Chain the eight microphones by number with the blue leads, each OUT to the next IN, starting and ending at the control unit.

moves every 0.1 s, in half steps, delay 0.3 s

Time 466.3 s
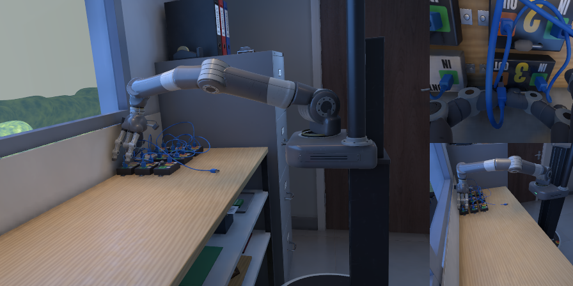C511 R406577621477597498473492404006t500484657i530598676m500514659r470594676e500503562

R497502484502500500500
R495508478
R494514476
R495520484502500500500
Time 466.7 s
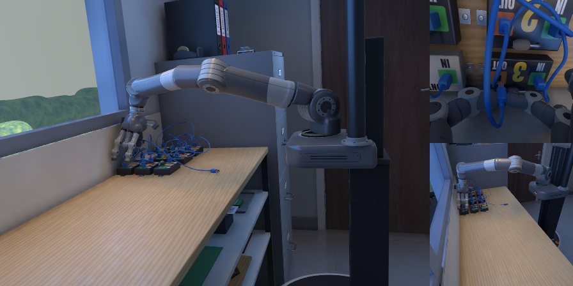C511 R406577619477597498473492404006t500484657i530598676m500514659r470594676e500502561

R499522492
R502518498
R504514502500500498500
R508510504
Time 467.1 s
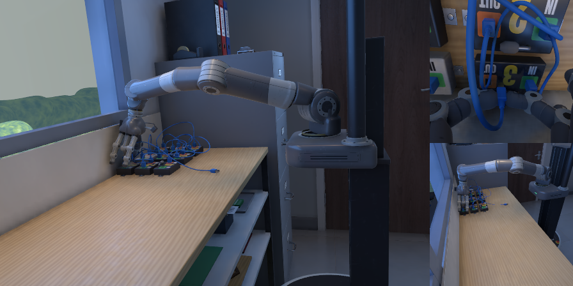C511 R405580615477597499474493404006t500484657i530598676m500514659r470594676e500504558

R514508507
R515506509
R513504511
R507502514
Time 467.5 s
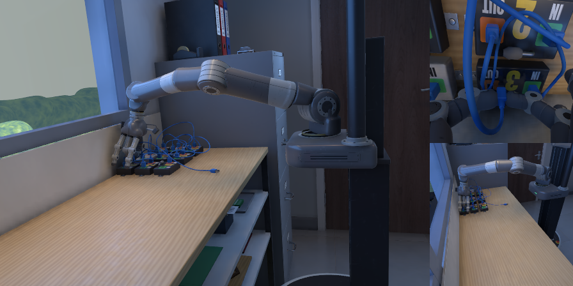C511 R407582617477597498474492404006t500484657i530598676m500514659r470594676e500503557

R501502518
R495502518
R489502511
R490502505
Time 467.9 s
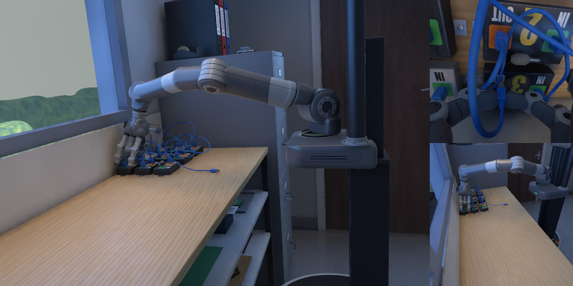C511 R408582619478597499474493404006t500485657i530598676m500514659r470594676e500503558

R492502501
R494506500
R496512498
R496514498
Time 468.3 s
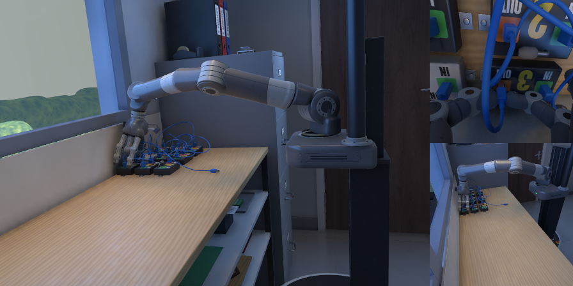C511 R407582621478598499473493404006t500484657i530598676m500514659r470594676e499504561

R496516498
R498518498
hold
hold
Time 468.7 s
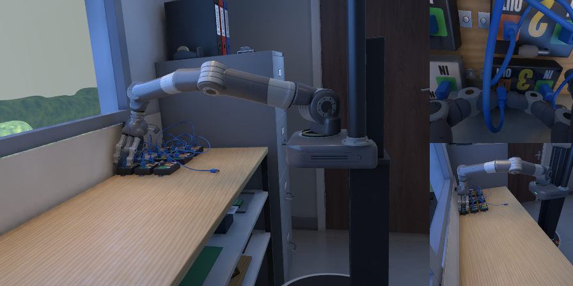C511 R406582621478597499473493404006t500485657i530598676m500514659r470594676e499505561

R498510498
R498502498500498500500
R498490500500496500500
R498478500500494500500
R500474500
R500480500500496502500e500496500
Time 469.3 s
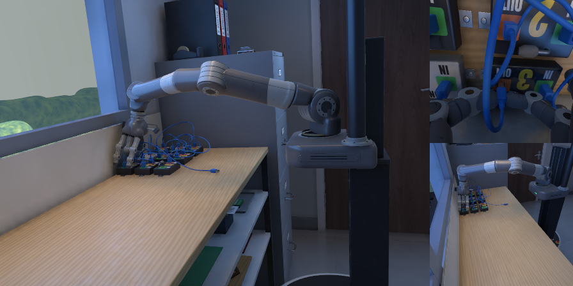C511 R406581621478598499475494403006t500484657i530598676m500514659r470594676e499504561

R500490500
R500498500
hold
hold
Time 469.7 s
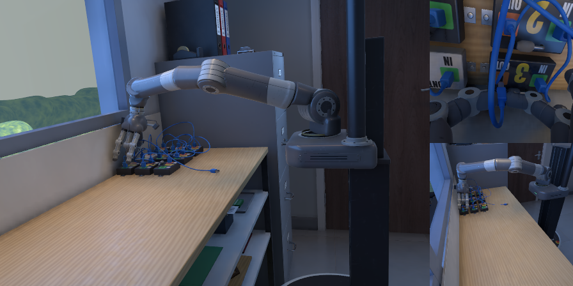C511 R406577621477597499478493403006t500484657i530598676m500514659r470594676e500503561

R499502492498502500500
R497504484498504500500
R493508478500506500500
R494512476502506498500
R495518484500504498500
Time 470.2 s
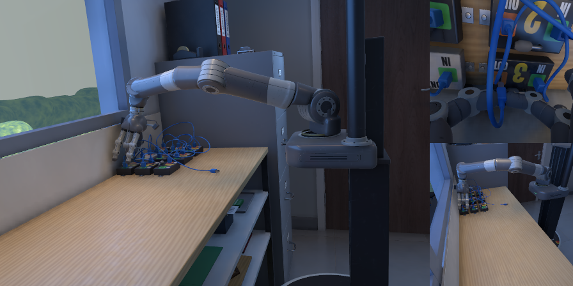C511 R406577619477597498476492403006t500484657i530598676m500514659r470594676e500503561

R498522494500502500500
R500520500
R502514500
R508510502
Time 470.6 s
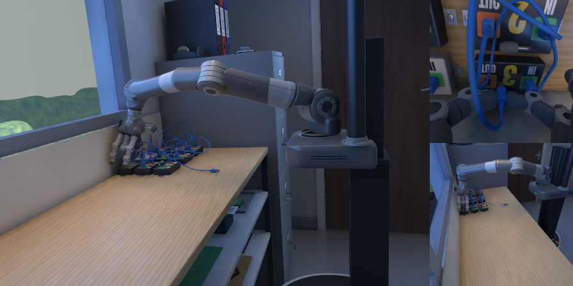C511 R405581616478597499473493404006t500484657i530598676m500514659r470594676e500504558

R514508505
R516506507
R513504511
R507502514
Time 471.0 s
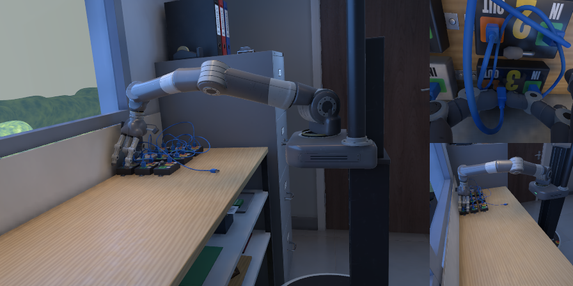C511 R407582617477597499473492404006t500484657i530598676m500514659r470594676e500504557

R501502518
R493502516
R489502511
R490502507
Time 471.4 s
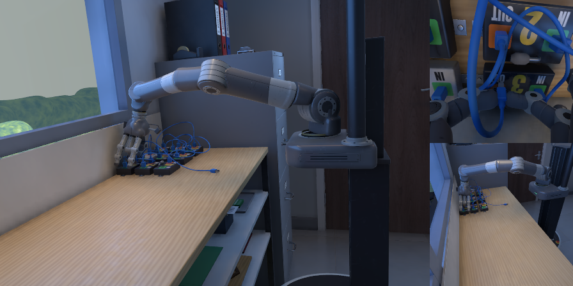C511 R408582619478597499473493404006t500485657i530598676m500514659r470594676e500504558

R492502501
R494506500
R496512500
R496514500
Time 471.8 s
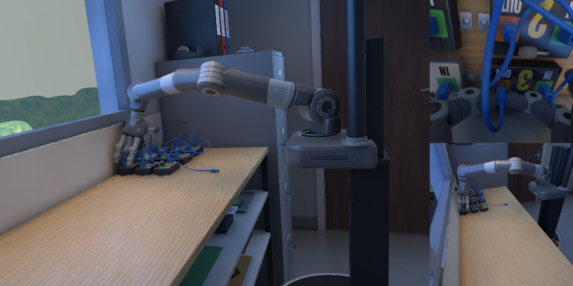C511 R406582621478598499473493404006t500485657i530598676m500514659r470594676e499505561

R496516500
hold
R498516498
hold
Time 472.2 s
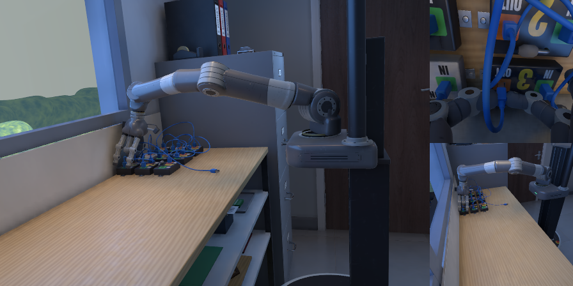C511 R406582621478598500473493404006t500485657i530598676m500514659r470594676e499505561

hold
R498510500
R498502500500498500500
R498490500500496500500
R498478498500494500500
R500472500500494502500
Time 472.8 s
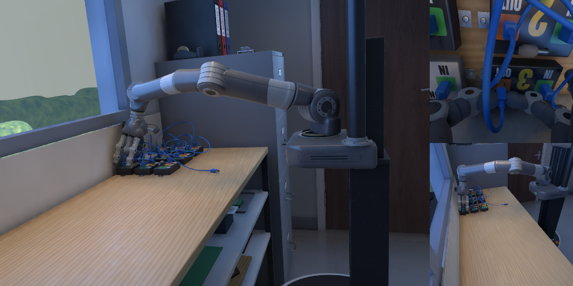C511 R406582621478598499474494404006t500484657i530598676m500514659r470594676e499505561

R500478500
hold
hold
hold
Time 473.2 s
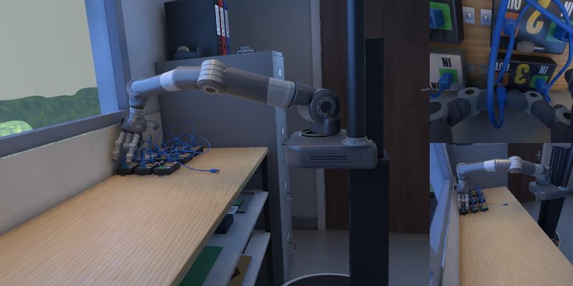C511 R406577620477597499477493403006t500484657i530598676m500514659r470594676e500503562

hold
R498500494
R497502486500504500500
R495508478500506500500
R496514476500506500500
